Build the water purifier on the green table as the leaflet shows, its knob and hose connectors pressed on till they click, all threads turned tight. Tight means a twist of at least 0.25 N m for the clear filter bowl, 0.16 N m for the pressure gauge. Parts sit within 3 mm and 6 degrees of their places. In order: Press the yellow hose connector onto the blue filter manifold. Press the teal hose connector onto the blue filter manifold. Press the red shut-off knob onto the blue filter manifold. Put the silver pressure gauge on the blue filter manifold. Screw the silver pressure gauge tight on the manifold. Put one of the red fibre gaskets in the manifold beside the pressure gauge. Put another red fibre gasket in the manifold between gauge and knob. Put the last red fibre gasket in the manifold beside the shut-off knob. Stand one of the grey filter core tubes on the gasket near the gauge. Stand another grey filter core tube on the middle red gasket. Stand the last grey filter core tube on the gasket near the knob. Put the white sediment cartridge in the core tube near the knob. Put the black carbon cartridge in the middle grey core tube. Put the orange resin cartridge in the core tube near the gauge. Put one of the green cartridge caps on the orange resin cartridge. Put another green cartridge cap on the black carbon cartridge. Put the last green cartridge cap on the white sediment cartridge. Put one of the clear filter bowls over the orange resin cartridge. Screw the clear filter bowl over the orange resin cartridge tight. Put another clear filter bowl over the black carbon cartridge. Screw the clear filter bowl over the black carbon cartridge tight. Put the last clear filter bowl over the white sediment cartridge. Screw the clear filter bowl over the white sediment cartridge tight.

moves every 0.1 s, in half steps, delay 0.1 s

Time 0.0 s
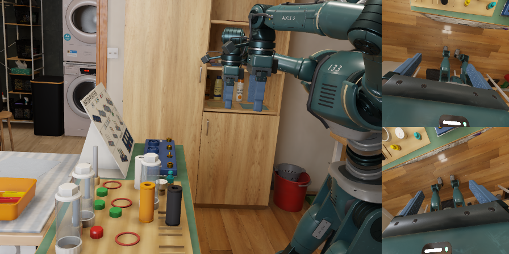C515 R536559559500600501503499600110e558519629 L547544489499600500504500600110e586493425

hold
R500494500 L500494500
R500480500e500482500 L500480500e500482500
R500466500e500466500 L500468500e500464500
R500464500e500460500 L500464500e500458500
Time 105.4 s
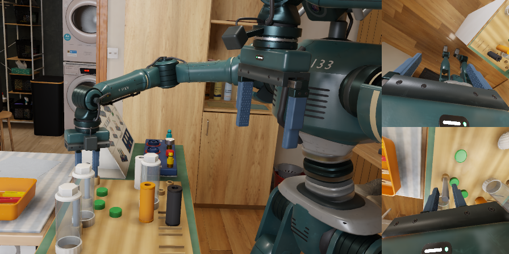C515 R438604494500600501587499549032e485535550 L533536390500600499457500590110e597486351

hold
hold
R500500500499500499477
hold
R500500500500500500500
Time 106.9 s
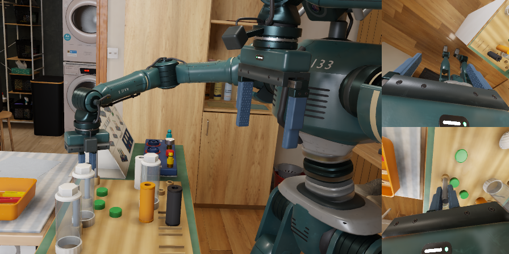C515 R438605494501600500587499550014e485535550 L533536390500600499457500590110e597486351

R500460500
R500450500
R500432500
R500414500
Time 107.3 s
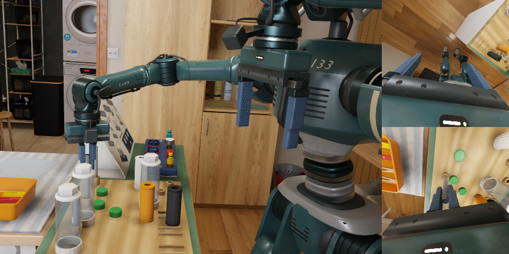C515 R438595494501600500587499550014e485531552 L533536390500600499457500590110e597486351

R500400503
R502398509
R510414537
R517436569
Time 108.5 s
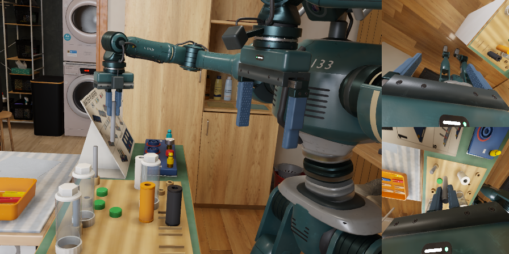C515 R450569541500600500587500550014e510524584 L533536390500600499457500590110e597486351

R527512603
R527518603
R527520603
R527522603
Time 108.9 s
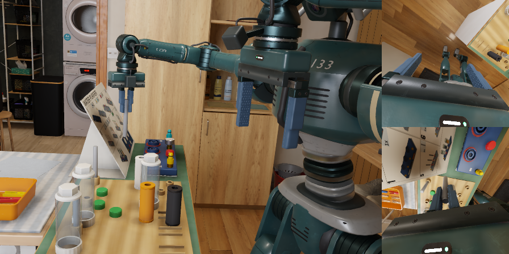C515 R455571560501600500587499550014e524523592 L533536390500600499457500590110e597486351

R525522604e556502522 Le500498500
R525522604e549504518
R525522602e543502515
R525522602e538500512
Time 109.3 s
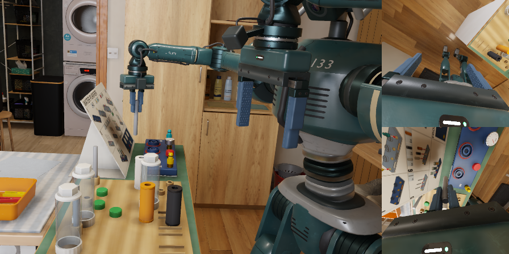C515 R460576582501600500587499550014e535524596 L533536390500600499457500590110e597486351

R527522603e532500508
R527522603e525498507
R525522602e518500505
R525522602e511502503
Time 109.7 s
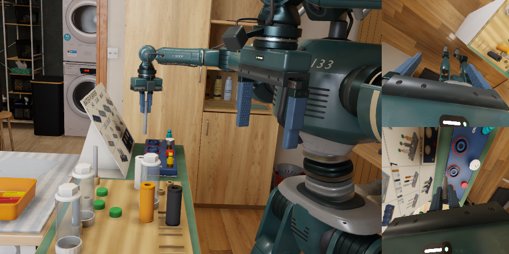C515 R466581604501600499587500550014e540524597 L533536390500600499457500590110e597485351

R524520592
R518516576
R513512556
R508508536
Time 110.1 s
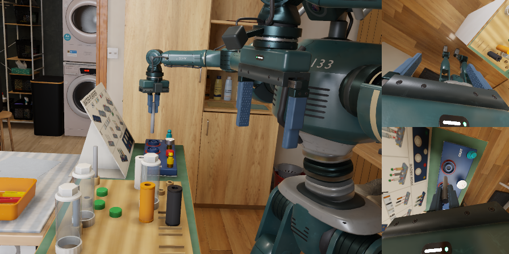C515 R471585623501600499587500549014e540524597 L533536390500600499457500590110e597486351

R503504519
hold
hold
hold
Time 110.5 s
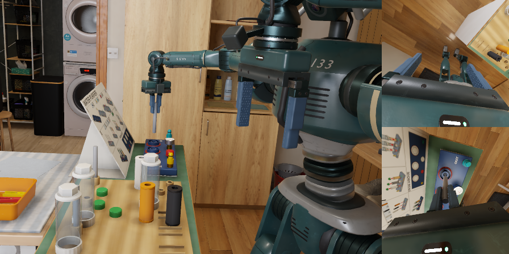C515 R471586626501600500587499550014e539524597 L533536390500600499457500590110e597486351

hold
R500512500
R500526500
R500536500
R500538500
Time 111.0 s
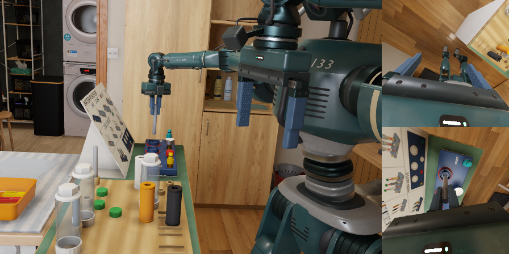C515 R471589626501600500587499549014e539524597 L533536390500600499457500590110e597486351

R500532500
R500524500
R499518499
R500518500
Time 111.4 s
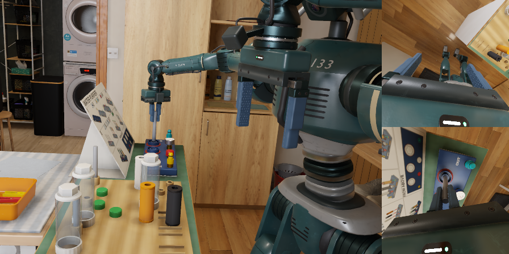C515 R471596626501600500587500549014e538524596 L533536390500600499457500590110e597486351

R500516500
R500514500
hold
hold
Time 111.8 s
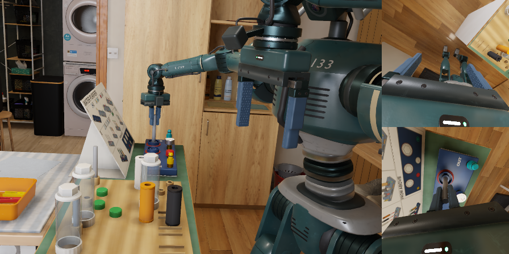C515 R471599626501600500587500549014e537525596 L533536390500600499457500590110e597486351

hold
R501502501499500499512
hold
R500502500500500500500
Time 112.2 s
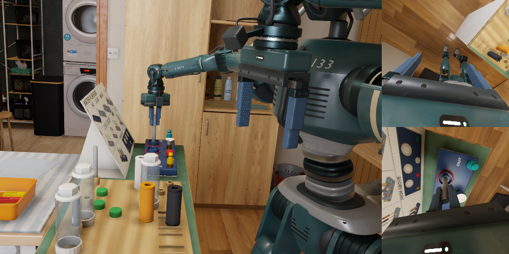C515 R471599626501600499587499549026e537525596 L533536390500600499457500590110e597486351

hold
R500496500
R500484500
R500468500e510502502
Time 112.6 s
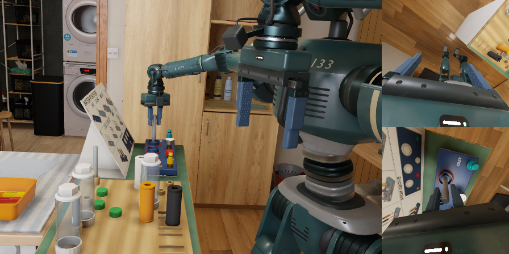C515 R471597626501600499587499550026e537524596 L533536390500600499457500590110e597486351

R499448496e514502503
R495432486500502500500e514498503
R483428458500504500500
R475436434500506500500
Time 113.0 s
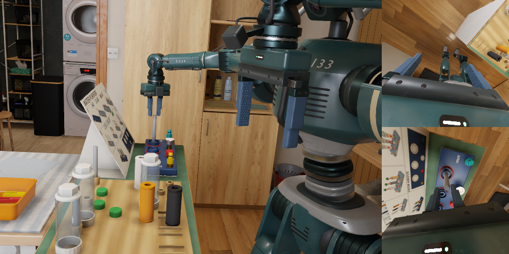C515 R469583620501600500588500548026e540524597 L533536390500600499457501590110e597485351

R467450416500508500500
R463464409500508500503
R460470403500510500500
R462470402500510500503
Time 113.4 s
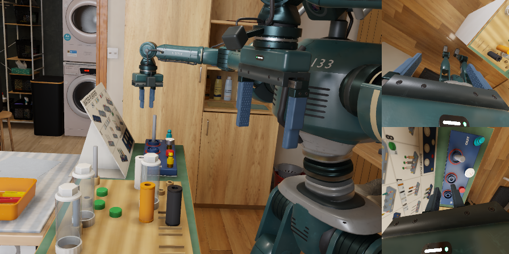C515 R461575600500600500591499542030e536523596 L533536390500600499457501590110e597485351

R462470402499510499500
R462470402499512499500
R462472402500512500500
R462472405500512500503
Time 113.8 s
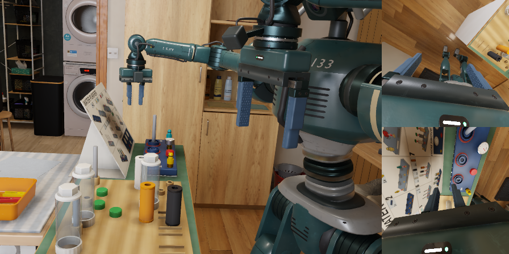C515 R454569582501600501594499535030e527523593 L533536390500600499457501590110e597485351

R460474403500512500500
R460480401499512501500
R460488401499512501500
R460492401500510500500
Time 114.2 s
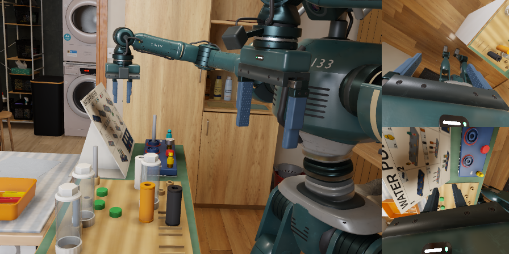C515 R444564559500600501597499525033e514523587 L533536390500600499457500590110e597485351

R460496401500510500500
R460502401500510500500e441494451 Le499500501
R463516404500510500500
R466532412499508501500
